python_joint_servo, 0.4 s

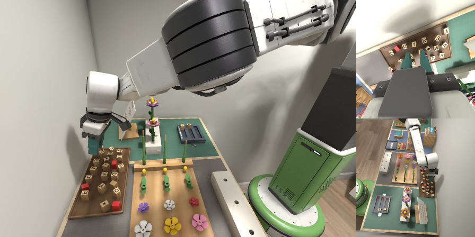R joints -23 83 119 99 117 57 114, 872 -186 127, 22 -9 -97, -37 -93 0, 25. Torso joints 572. Base. Camera 798 305 508, -35 -79 -49, -93 36 8
arm.servo_j([-0.399, 1.442, 2.074, 1.729, 2.041, 0.994, 1.986])
arm.gripper.move(0.025)
torso.move(0.572)
base.move(0.000, 0.000, 0.000)

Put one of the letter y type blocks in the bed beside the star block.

arm.servo_j([-0.342, 1.344, 2.132, 1.536, 2.063, 0.869, 2.127])
